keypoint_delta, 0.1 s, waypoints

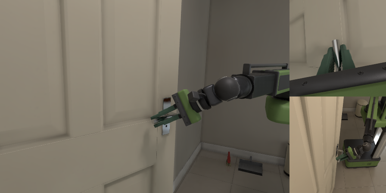R 46 217 718, -80 51 32, -42 -86 31, 17. Camera 1228, 0 18 98, 100 -2 0

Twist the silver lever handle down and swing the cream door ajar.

R508500485493485506508513496
